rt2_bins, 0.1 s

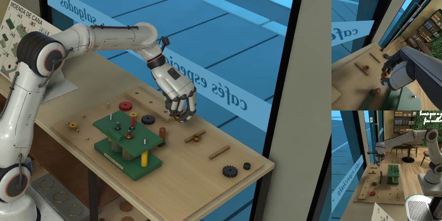R 681 -58 156, 2 -1 -100, 24 -97 1, 20, tips 21 43 176, 34 84 178, 9 84 178, -14 60 80, -31 59 72. Base. Camera -379 -1063 1176, 58 58 -57, 73 -68 5

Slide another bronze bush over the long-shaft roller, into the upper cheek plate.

0 111 135 137 128 128 129 246 128 128 128 128 128 128 128 128 128 128 128 128 128 128 128 128 128 128
